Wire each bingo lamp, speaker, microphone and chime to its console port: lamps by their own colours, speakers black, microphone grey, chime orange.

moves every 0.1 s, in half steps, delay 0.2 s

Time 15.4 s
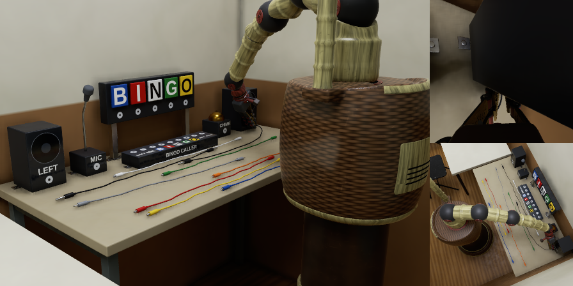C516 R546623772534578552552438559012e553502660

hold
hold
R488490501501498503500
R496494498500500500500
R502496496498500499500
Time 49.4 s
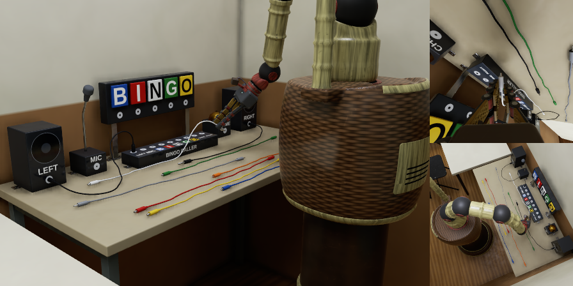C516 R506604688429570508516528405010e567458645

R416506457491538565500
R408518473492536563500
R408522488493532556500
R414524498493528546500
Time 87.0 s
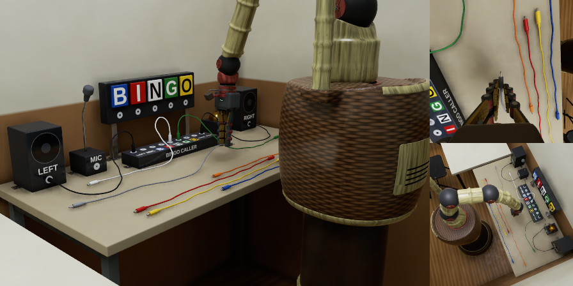C516 R510612654494599488557493418010e548453619

R415458501479552557500
R413464500484552557500
R414470498484550557500
R419482496485546557500
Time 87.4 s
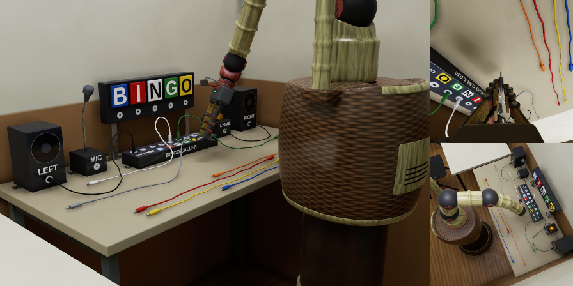C516 R493604654458588479529491405010e554456619

R424492496491542560500e496568500
R429506494500540560500e472572516
R433512496509538560500
R438518494517534557500e445602509
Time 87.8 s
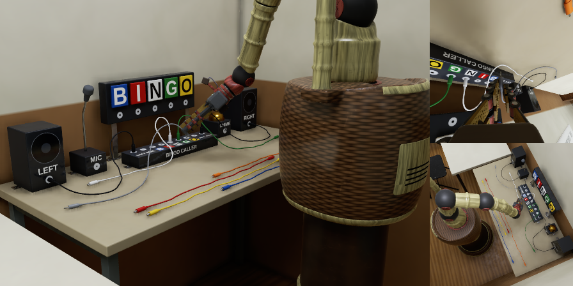C516 R475600653422562490502486401010e557466616

R443514494523532553500
R445516498525528545500
R443514499524522538500
R443510503517516528500
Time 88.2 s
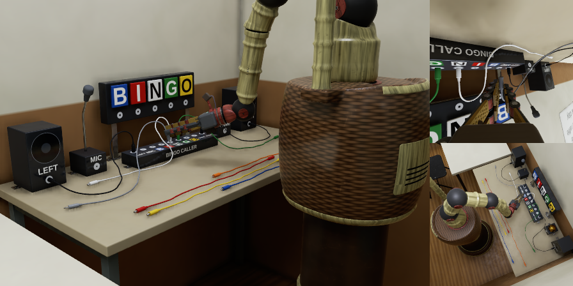C516 R461604652405527515482493402010e547485617

R443510508512510517500
R447506512506506510500
R455504514503502504500e461522512
R469502509
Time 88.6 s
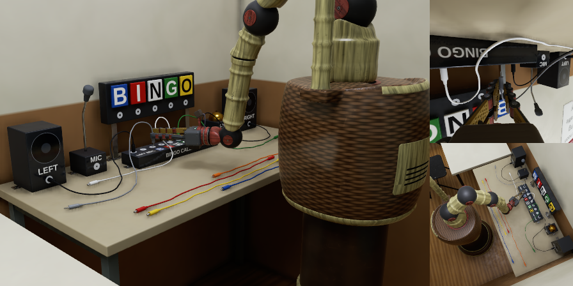C516 R448607653404504528472500404010e538504612

R480500508
R492498503
hold
hold
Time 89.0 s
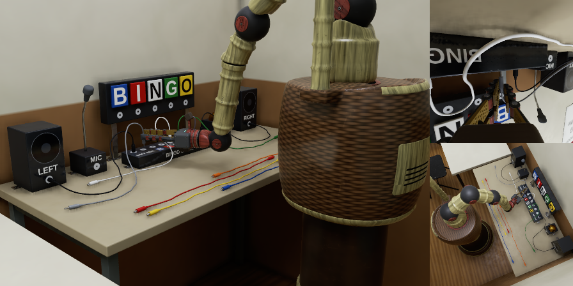C516 R441608655404503529471501404010e533507613

hold
hold
hold
hold
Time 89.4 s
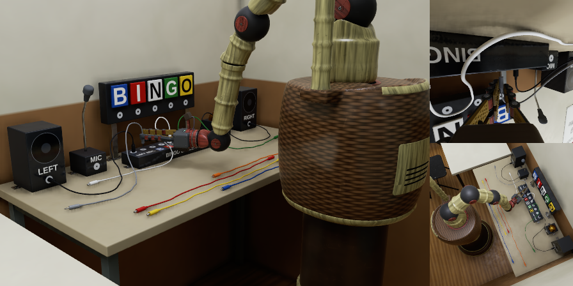C516 R440608655404503529471501404010e532507613

R502494501
hold
hold
hold
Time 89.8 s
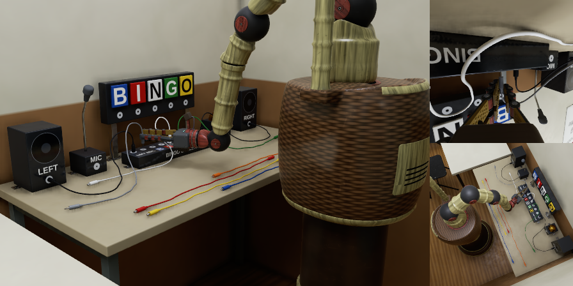C516 R440608655404503529471501404010e532507613

hold
R503500499
R504506500
R505508498
